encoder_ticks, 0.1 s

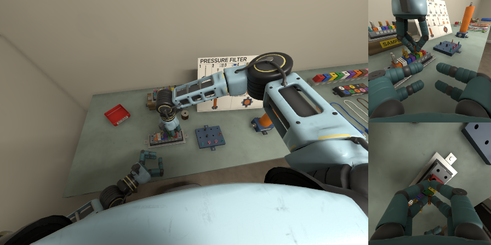R joints 89 14 -112 94 -93 67 42, 413 -2 75, 0 0 -100, -77 -64 0, 0, tips 19 -6 130, 19 7 130, -19 9 131, -19 -9 132. L joints -28 55 -39 125 -137 -12 -115, 299 63 75, 61 -76 -22, -78 -63 0, 20, tips 19 18 109, 19 -18 109, -19 -18 109, -19 17 109. Torso joints 799. Base. Head -11 58. Camera 119 -12 624, 52 -10 -85, -19 -98 0
3064,2206,770,3123,995,2814,2521,0,19,-6,130,19,7,130,-19,9,131,-19,-9,132,1725,2677,1599,3471,487,1916,737,20,19,18,109,19,-18,109,-19,-18,109,-19,17,109,799,0,0,2048,1924,2711

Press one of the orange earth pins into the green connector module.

3060,2203,767,3118,992,2812,2520,0,19,-5,130,19,4,129,-19,2,129,-19,-2,129,1725,2677,1599,3472,488,1917,737,20,19,18,109,19,-18,109,-19,-18,109,-19,18,108,799,0,0,2048,1924,2710
